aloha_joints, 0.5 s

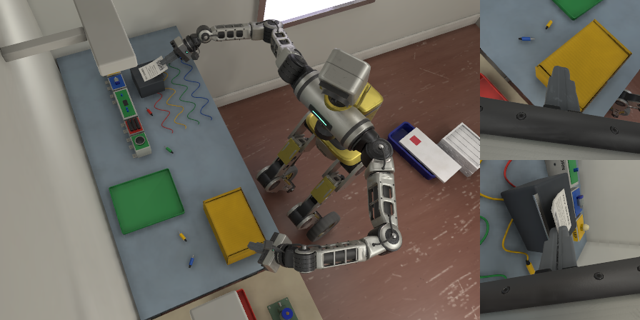R joints 124 124 -118 94 -82 32 -120, 362 -658 109, 88 -17 -44, 43 -8 90, 0. L joints 84 54 -72 78 -61 67 -47, 569 213 204, 30 -70 -65, -92 -39 0, 0. Torso joints 338. Base. Camera 921 477 1575, -33 -35 -88, -80 60 6
[1.470, 0.940, -1.250, 1.367, -1.069, 1.167, -0.822, 0.00, 2.168, 2.168, -2.068, 1.633, -1.423, 0.556, -2.098, 0.00, 0.338, 0.000, 0.000, 0.000]

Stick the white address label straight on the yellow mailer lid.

[1.472, 0.939, -1.249, 1.367, -1.069, 1.169, -0.821, 0.00, 2.096, 2.183, -1.853, 1.708, -1.464, 0.701, -1.989, 0.00, 0.337, 0.000, 0.000, 0.000]
